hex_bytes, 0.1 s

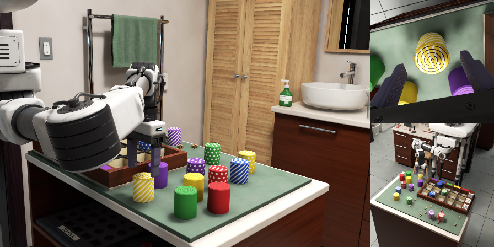R -95 308 885, 0 100 0, -71 0 71, 76. Base. Camera 405, 1 22 98, 100 -3 0

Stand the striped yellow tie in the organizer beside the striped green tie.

80280385C8008008004F6800800800
